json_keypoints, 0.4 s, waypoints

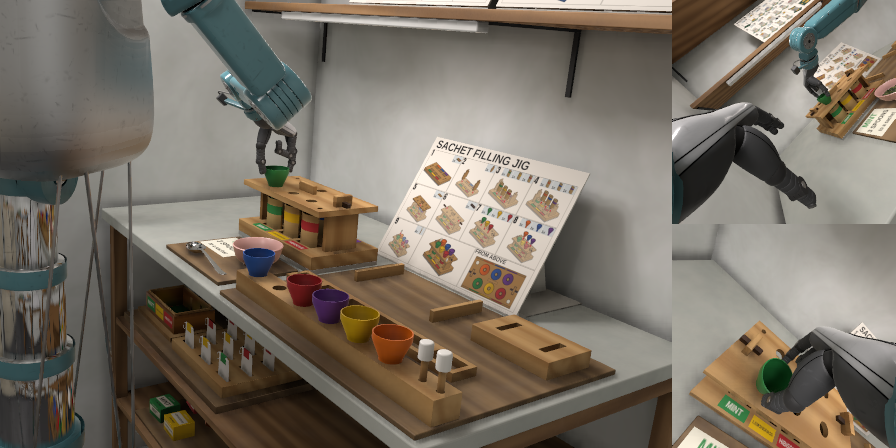R 514 -261 177, 1 0 -100, 77 -64 1, 36, tips 15 12 124, 15 80 125, 7 45 63. L 464 101 231, 27 -44 -86, -45 73 -51, 96, tips 15 12 123, 21 -106 124, 4 -106 125. Base. Camera -1029 -821 495, 93 25 -26, 28 -96 7
{"right": {"points": [512.4, -261.5, 297.3, 492.5, -243.5, 177.1, 535.2, -279.2, 177.5], "thumb": [15.5, 11.7, 124.4], "index": [15.3, 79.9, 125.4], "middle": [6.6, 44.7, 62.8]}, "left": {"points": [432.3, 153.6, 334.4, 438.5, 143.3, 201.6, 490.5, 58.5, 261.3], "thumb": [15.1, 12.0, 123.1], "index": [21.2, -105.7, 124.2], "middle": [4.1, -106.2, 125.3]}, "base": [0.0, 0.0, 0.000]}

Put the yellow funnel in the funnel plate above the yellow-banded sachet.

{"right": {"points": [512.4, -261.3, 297.6, 489.4, -240.8, 177.3, 538.1, -281.5, 177.8], "thumb": [15.5, 6.3, 124.4], "index": [15.3, 86.9, 125.3], "middle": [6.6, 42.7, 69.8]}}
